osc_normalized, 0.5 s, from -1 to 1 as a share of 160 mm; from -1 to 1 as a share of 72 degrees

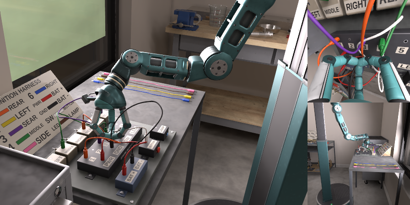R 521 119 873, -2 43 -90, -87 -45 -19, 1, tips 0 -10 137, 4 2 135, -10 6 137. Base. Camera 494 888 1397, -11 -88 -46, -99 9 6

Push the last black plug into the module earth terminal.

[-0.001, 0.000, -0.017, 0.004, -0.002, -0.001, 1.00, 0.000, 0.000, 0.000, 0.000, 0.000, 0.000, 0.000, 0.000, 0.000, 0.000, 0.000, 0.000]
